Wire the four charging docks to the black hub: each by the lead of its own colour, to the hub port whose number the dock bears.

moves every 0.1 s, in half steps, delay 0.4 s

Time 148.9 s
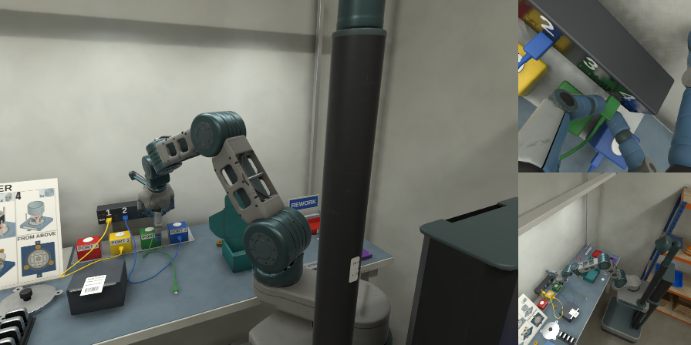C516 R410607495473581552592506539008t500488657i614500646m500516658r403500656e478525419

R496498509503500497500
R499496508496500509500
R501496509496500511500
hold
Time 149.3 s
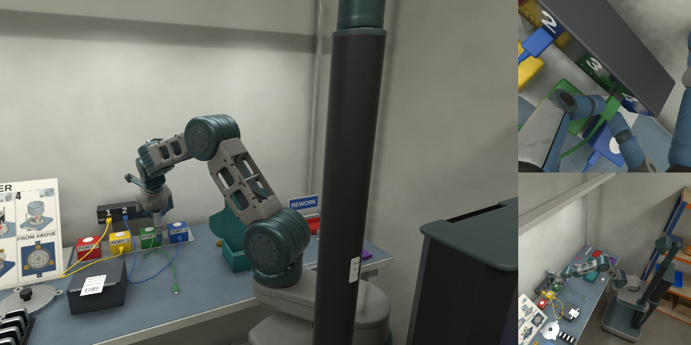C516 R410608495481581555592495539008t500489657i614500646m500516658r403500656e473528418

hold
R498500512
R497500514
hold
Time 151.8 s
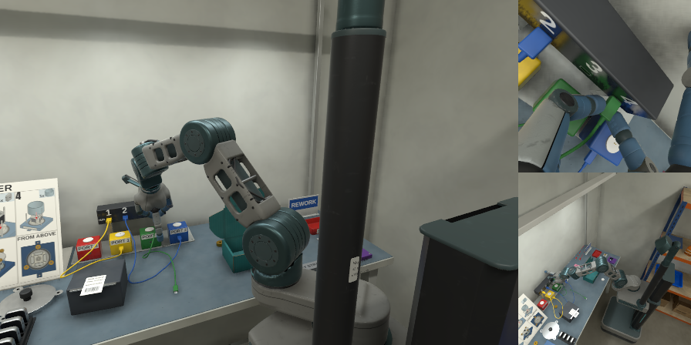C516 R410607496481581555592495539008t500489657i614500646m500516658r403500656e473528418

R499500508500500506500
R497502507503500497500
R497502507507500488500
R495502507509500482500
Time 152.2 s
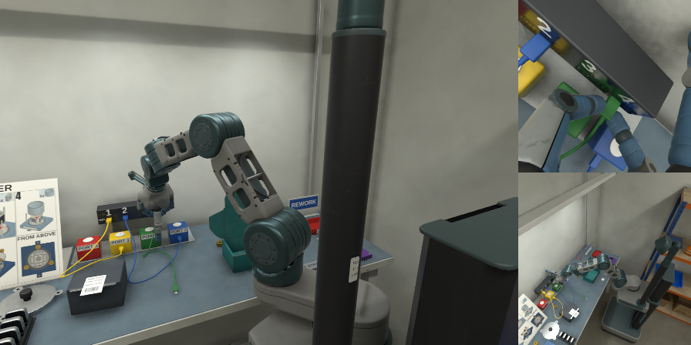C516 R410607496473581552592506539008t500488658i614500646m500516658r403500656e478525420

R495502507508500484500
R497498507503500497500
R499496508496500509500
R499496508496500511500
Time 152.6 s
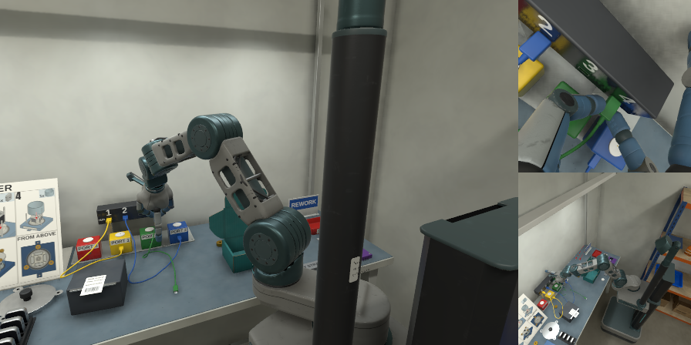C516 R410608496479581555592498539008t500488657i614500646m500516658r403500656e474527419

R499496508
hold
Ri500500499
Ri502500498
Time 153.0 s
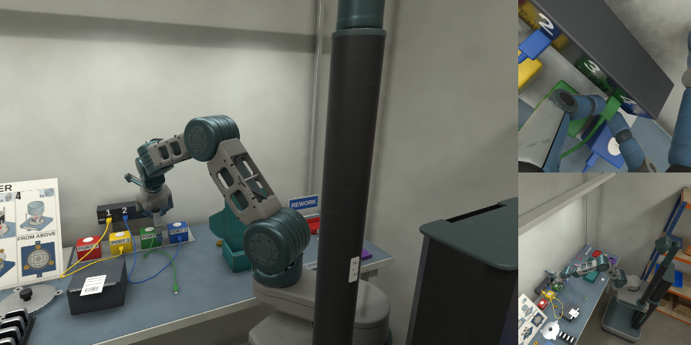C516 R410607496478581554592499539008t500489657i614500646m500516658r403500656e475527419

R496498509i501500498
R496498511i500500499
Ri500500501
hold
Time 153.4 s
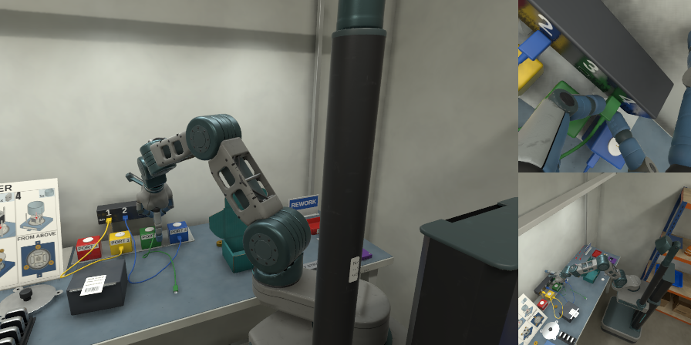C516 R410607496477581554592500539008t500489657i614500646m500516658r403500656e475527419

Ri499500502
hold
hold
R498498506i500500499
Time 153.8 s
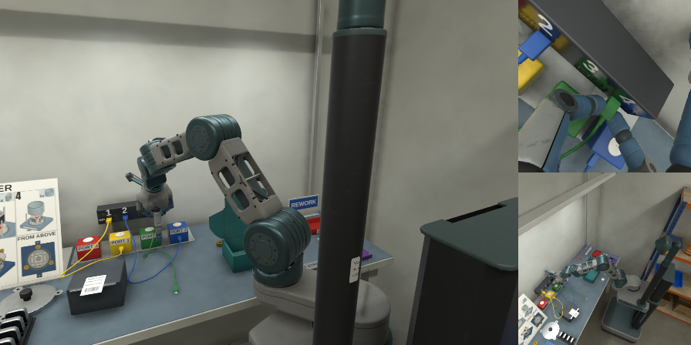C516 R410607496477581554592500539008t500489657i614500645m500516658r403500656e475527419

R502498501i504500496
R503498497
R504498495
R504498495
R504498495
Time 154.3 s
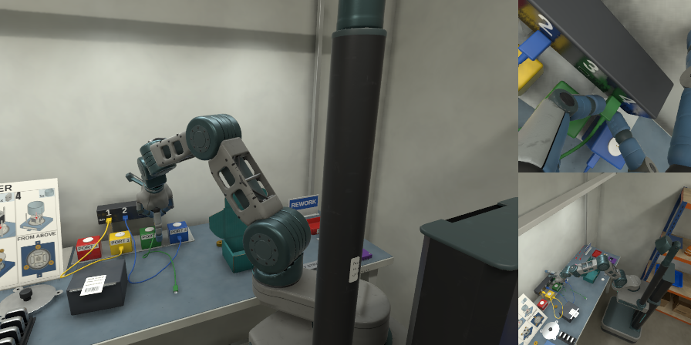C516 R410607496477581554592500539008t500489657i614500646m500516658r403500656e475527419

hold
hold
Rt500500496i503500498m500486490r478500487
Rt500485499m500509499r473500482
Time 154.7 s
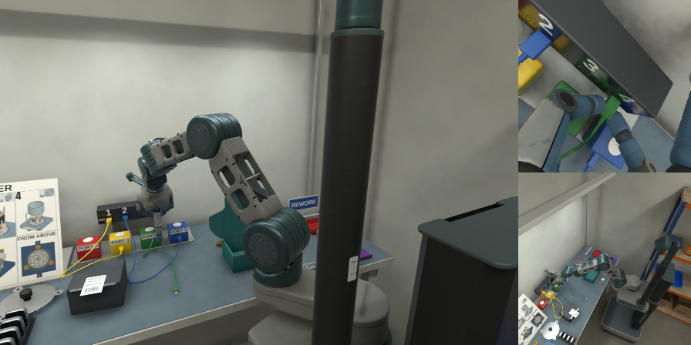C516 R410607496477581554592500539008t500488657i618500643m500516658r403500656e476526419

Rt500483499i503500498m500511499
Rt500485500i503500498m500513500r489500491
Rt500497501i503500498m500506501r496500496
Rt500504501i503500498m500500501
Rt500506501m500497501r499500499
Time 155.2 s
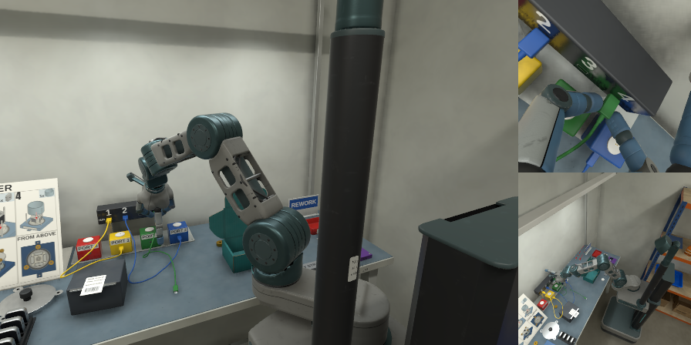C516 R411607496477581554592500539017t500481656i620500641m500517656r383500645e476526419

hold
R500500500
Rm500499500
hold
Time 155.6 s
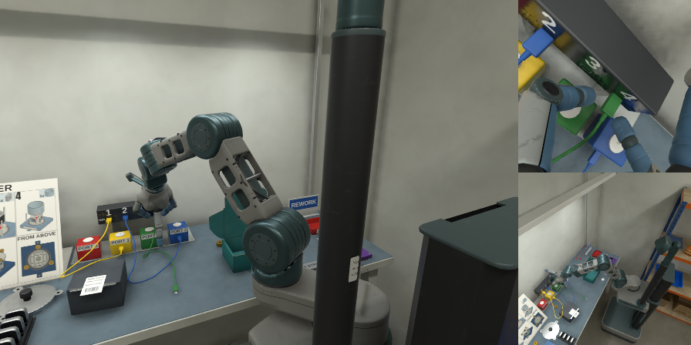C516 R411607495477581554592500539032t500474657i624500638m500526657r377500639e476526418

hold
R502492494
R505480487
R511470476
R514464469
R515468467
R512480468
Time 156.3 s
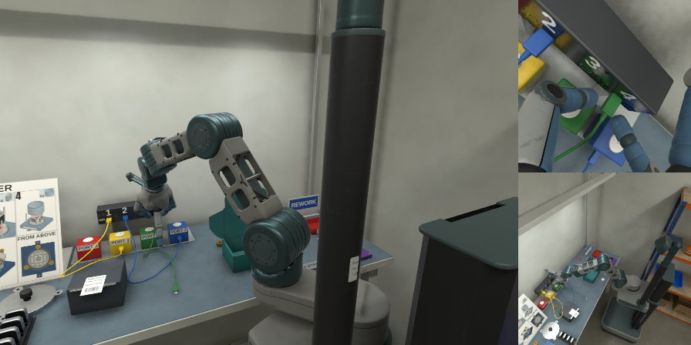C516 R411607495477581554592500539028t500477658i624500638m500523658r376500638e476526418

R509492478
R506498490
hold
hold
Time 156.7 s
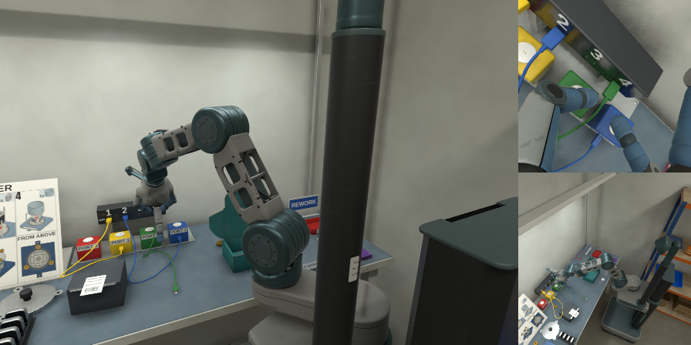C516 R414599488477581554592500539028t500477658i624500638m500523658r376500638e482520411

hold
Rt500501500i493500506m500499500r498500498
Ri482500514
Ri486500511
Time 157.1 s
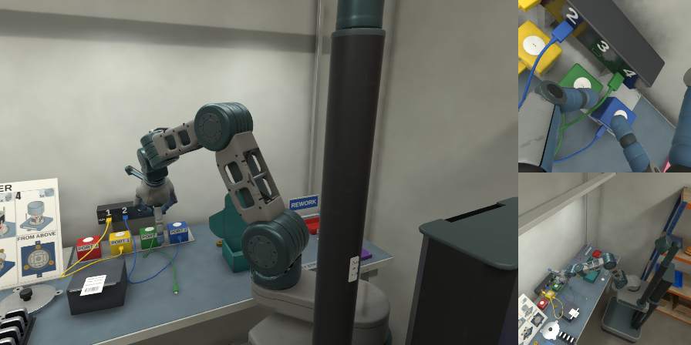C516 R415599486477581554592500539028t500477658i624500638m500523658r376500638e482520410

Ri479500514
Ri478500512
Ri478500511
Ri477500509
Ri476500507
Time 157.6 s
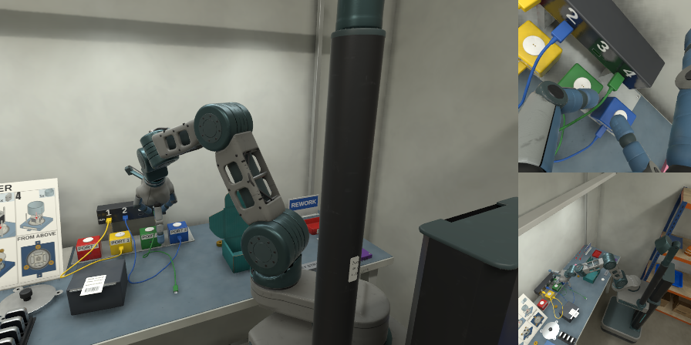C516 R415599486477581554592500539026t500478658i611500649m500522658r374500636e482520410

Ri476500506
Ri476500504
Ri475500502
Ri477500501
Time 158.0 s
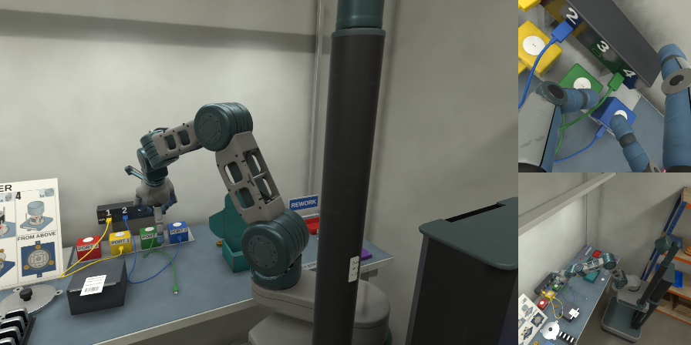C516 R415599486477581554592500539026t500478658i586500662m500522658r374500636e482520410

R500498500500498500500i481500499
R502490494500490496500i485500498
R506482485500480489500i490500498
R512474470500466483500i491500497
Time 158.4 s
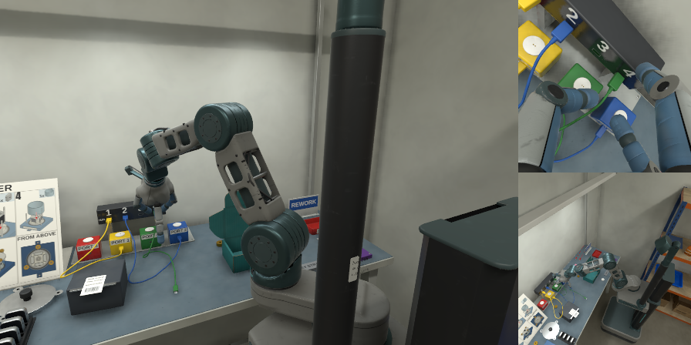C516 R415599486477581554592500539026t500478658i554500667m500522658r374500636e482520410

R517468457500454478500i492500497
R521474452502446477500i492500497
R521486452504442478500i492500496
R521494450506442479500i493500496
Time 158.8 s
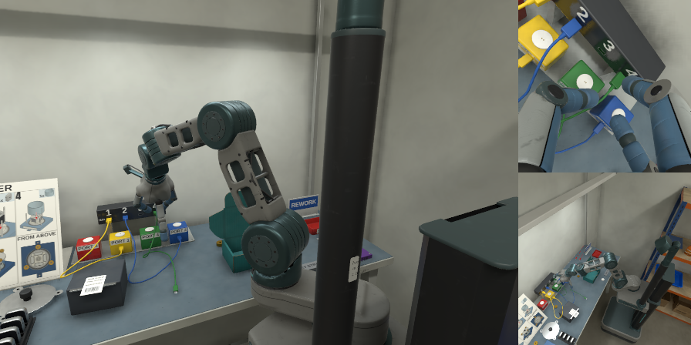C516 R416595482475583551585493552026t500478658i539500665m500522658r374500636e486518409

R525496447510442480500i493500496
R524498443512440481500i495500497
R527500442512440481500
R527502442514442482500
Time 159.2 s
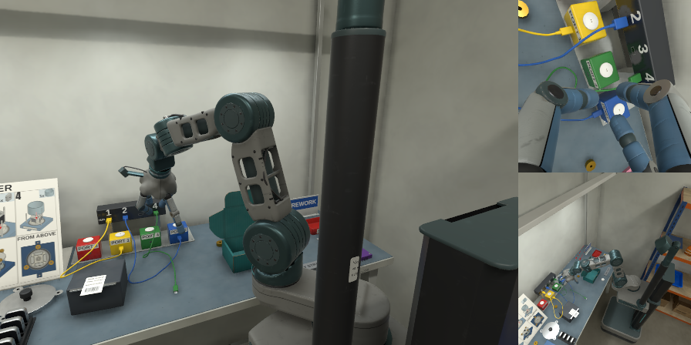C516 R420592472470585542555479581026t500478658i529500660m500522658r374500636e496514405

R527500442516442481500e544496470
R525500441516442481500e539500470
R524502443515444478500e538502478
R525504447515444478500e534502485
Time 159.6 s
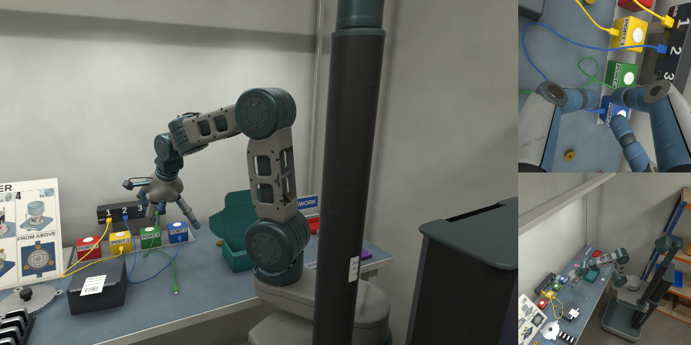C516 R425592461465586537517467593026t500478658i525500658m500522658r374500636e504512401

R523508453514444475500
R521512457512442475500
R519518462510442474500
R521524467508444473500
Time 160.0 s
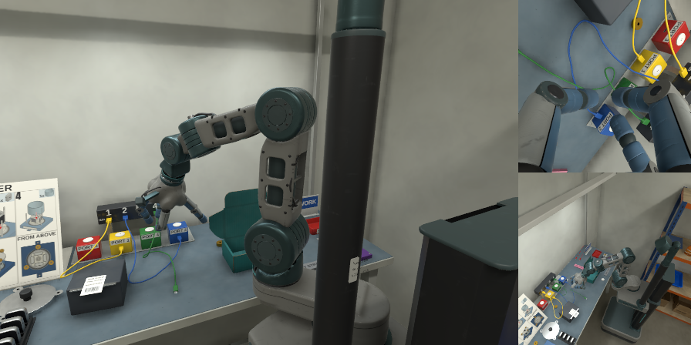C516 R431592447463587531466456583026t500478658i525500658m500522658r374500636e515512394

R519530469505444472500
R516538474503444471500
R517544483499444470500
R515548489495444470500
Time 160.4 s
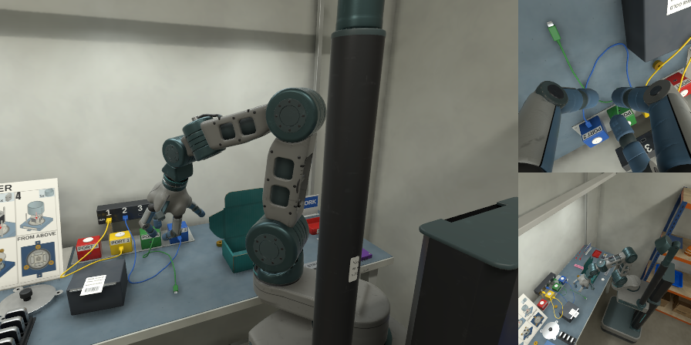C516 R435595439467591525432459560026t500478658i525500658m500522658r374500636e518512394

R513550494491444473500
R512552496487446473500
R512548496484448475500
R510542497484456481500
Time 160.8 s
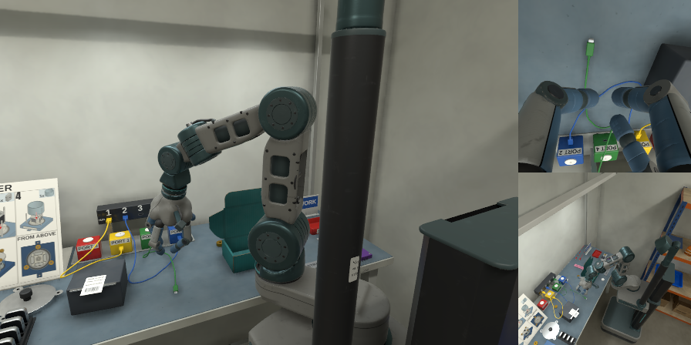C516 R439605433481597513404479520026t500478658i525500658m500522658r374500636e512512400

R508532497486466486500
R505520498490478492500
R503512499493488495500
R503504499496494499500
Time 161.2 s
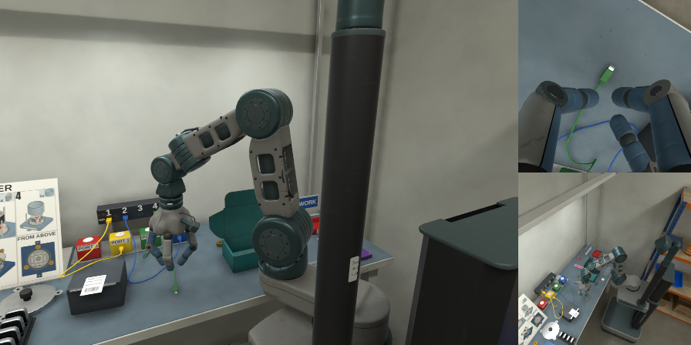C516 R442614432495600499401495487026t500478658i524500658m500522658r374500636e504513407

hold
R500500500
hold
R500502500r499500498
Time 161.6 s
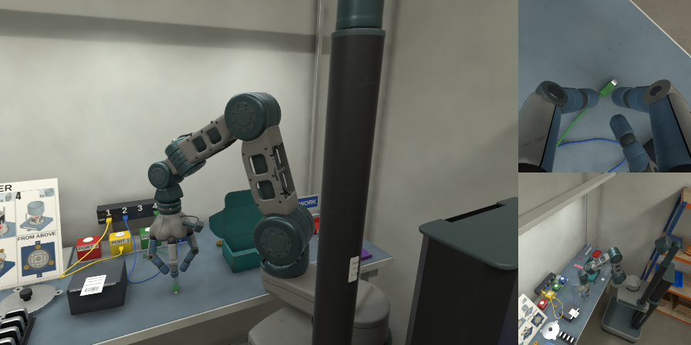C516 R443619431502600492404500473026t500478658i524500658m500522658r374500636e498515412

R497516501
R497532501r500500499
R497542503r499500499
R497542503500498500500r498500499
